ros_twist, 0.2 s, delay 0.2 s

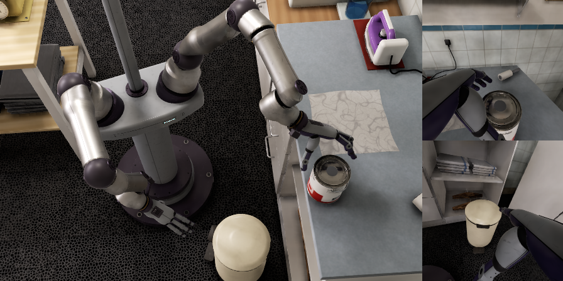R 395 -21 515, -25 26 -93, 84 53 -7, 106, tips 17 -12 136, 34 160 104, 6 170 111, -22 160 106. L 613 461 1034, 58 2 -82, -10 -99 -10, 106, tips 17 23 129, 30 -125 131, 6 -126 131, -19 -126 127. Camera 1070 -31 2220, -48 14 -87, 34 94 -3

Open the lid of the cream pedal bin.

right_twist: {linear: {x: -0.040, y: -0.014, z: -0.188}, angular: {x: -0.19, y: -0.40, z: 0.39}}
right_gripper: {position: 0.106}
right_thumb: {thumb_x: 0.000, thumb_y: 0.000, thumb_z: 0.000}
right_index: {index_x: 0.000, index_y: 0.000, index_z: 0.000}
right_middle: {middle_x: 0.000, middle_y: 0.000, middle_z: 0.000}
right_ring: {ring_x: 0.000, ring_y: 0.000, ring_z: 0.000}
left_twist: {linear: {x: 0.045, y: 0.001, z: -0.066}, angular: {x: 0.00, y: 0.00, z: 0.00}}
left_gripper: {position: 0.106}
left_thumb: {thumb_x: -0.001, thumb_y: -0.014, thumb_z: 0.010}
left_index: {index_x: -0.002, index_y: 0.020, index_z: 0.014}
left_middle: {middle_x: 0.000, middle_y: 0.015, middle_z: 0.010}
left_ring: {ring_x: 0.002, ring_y: 0.013, ring_z: 0.010}
